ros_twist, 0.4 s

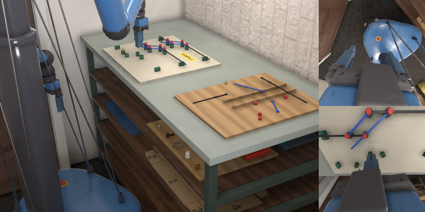R 513 4 847, 0 0 -100, -28 -96 0, 2. L 151 216 628, 0 0 -100, 0 -100 0, 94. Base. Camera -894 -1244 1508, 69 56 -46, 62 -79 -4

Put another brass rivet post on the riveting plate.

right_twist: {linear: {x: 0.004, y: 0.014, z: 0.002}, angular: {x: 0.00, y: 0.00, z: 0.00}}
right_gripper: {position: 0.001}
left_twist: {linear: {x: 0.000, y: 0.000, z: 0.000}, angular: {x: 0.00, y: 0.00, z: 0.00}}
left_gripper: {position: 0.094}
cmd_vel: {linear: {x: 0.000, y: 0.000}, angular: {z: 0.000}}
